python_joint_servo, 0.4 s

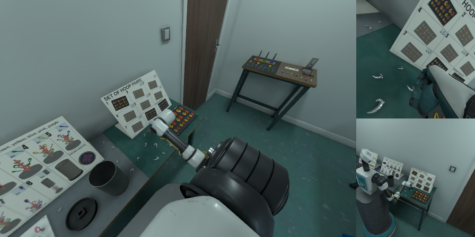R joints 4 19 107 15 -73 7, 466 -322 28, 0 0 -100, 100 -2 0, 4, tips 18 33 106, 18 61 108, 6 43 74, -10 40 66, -22 39 60. Torso joints 411. Base. Head -48 47. Camera 47 -64 664, 45 -51 -74, -75 -66 0
arm.servo_j([0.073, 0.333, 1.867, 0.270, -1.277, 0.122])
arm.gripper.move(0.004)
arm.move_thumb(0.018, 0.033, 0.106)
arm.move_index(0.018, 0.061, 0.108)
arm.move_middle(0.006, 0.043, 0.074)
arm.move_ring(-0.010, 0.040, 0.066)
arm.move_little(-0.022, 0.039, 0.060)
torso.move(0.411)
base.move(0.000, 0.000, 0.000)
head.move(-0.846, 0.819)

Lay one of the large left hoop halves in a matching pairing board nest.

arm.servo_j([0.079, 0.328, 1.850, 0.265, -1.267, 0.120])
arm.move_middle(0.006, 0.043, 0.073)
arm.move_little(-0.021, 0.039, 0.060)
